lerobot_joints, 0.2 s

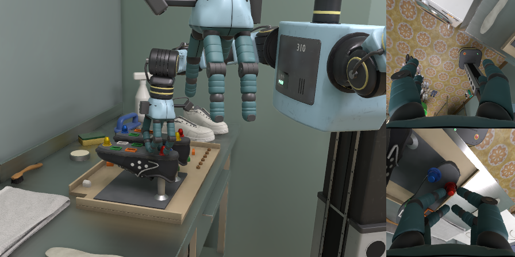R joints 73 39 -78 113 75 -93 -33, 434 -100 1073, 8 2 -100, -25 97 0, 18, tips 17 -16 130, 19 19 131, -19 9 128, -19 -9 128. L joints -11 128 20 93 -52 93 -75, 430 389 1311, 0 0 -100, 0 -100 0, 112, tips 19 66 131, 19 -66 131, -19 -66 131, -19 66 131. Torso joints 839. Base. Camera 574 853 1413, -23 -93 -28, -97 23 3
{"right_j1.pos": 73.4, "right_j2.pos": 38.7, "right_j3.pos": -78.1, "right_j4.pos": 112.8, "right_j5.pos": 74.6, "right_j6.pos": -93.4, "right_j7.pos": -32.9, "right_grip.pos": 16, "right_thumb_x.pos": 17.0, "right_thumb_y.pos": -15.9, "right_thumb_z.pos": 130.2, "right_index_x.pos": 18.6, "right_index_y.pos": 18.6, "right_index_z.pos": 130.6, "right_middle_x.pos": -18.6, "right_middle_y.pos": 8.9, "right_middle_z.pos": 127.9, "right_ring_x.pos": -18.6, "right_ring_y.pos": -9.4, "right_ring_z.pos": 128.1, "left_j1.pos": -10.5, "left_j2.pos": 128.4, "left_j3.pos": 20.2, "left_j4.pos": 93.2, "left_j5.pos": -52.0, "left_j6.pos": 93.4, "left_j7.pos": -74.9, "left_grip.pos": 100, "left_thumb_x.pos": 18.6, "left_thumb_y.pos": 66.1, "left_thumb_z.pos": 131.0, "left_index_x.pos": 18.6, "left_index_y.pos": -66.1, "left_index_z.pos": 131.0, "left_middle_x.pos": -18.6, "left_middle_y.pos": -66.1, "left_middle_z.pos": 131.0, "left_ring_x.pos": -18.6, "left_ring_y.pos": 66.1, "left_ring_z.pos": 131.0, "t1.pos": 839.1, "forward.pos": 0.0, "left.pos": 0.0, "turn_left.pos": 0.0}

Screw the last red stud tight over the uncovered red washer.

{"right_j1.pos": 74.3, "right_j2.pos": 38.7, "right_j3.pos": -77.3, "right_j4.pos": 112.9, "right_j5.pos": 75.7, "right_j6.pos": -94.4, "right_j7.pos": -32.8, "right_grip.pos": 17, "right_thumb_x.pos": 18.0, "right_thumb_y.pos": -17.9, "right_thumb_z.pos": 130.2, "right_index_x.pos": 18.6, "right_index_y.pos": 17.1, "right_index_z.pos": 130.6, "right_middle_x.pos": -18.6, "right_middle_y.pos": 15.9, "right_middle_z.pos": 129.9, "right_ring_x.pos": -18.6, "right_ring_y.pos": -16.4, "right_ring_z.pos": 130.1, "left_j1.pos": -10.6, "left_j2.pos": 128.4, "left_j3.pos": 20.3, "left_j4.pos": 93.1, "left_j5.pos": -51.9, "left_j6.pos": 93.4, "left_j7.pos": -75.0, "left_grip.pos": 100, "left_thumb_x.pos": 18.6, "left_thumb_y.pos": 66.1, "left_thumb_z.pos": 131.0, "left_index_x.pos": 18.6, "left_index_y.pos": -66.1, "left_index_z.pos": 131.0, "left_middle_x.pos": -18.6, "left_middle_y.pos": -66.1, "left_middle_z.pos": 131.0, "left_ring_x.pos": -18.6, "left_ring_y.pos": 66.1, "left_ring_z.pos": 131.0, "t1.pos": 839.2, "forward.pos": -0.2, "left.pos": -0.1, "turn_left.pos": 0.0}
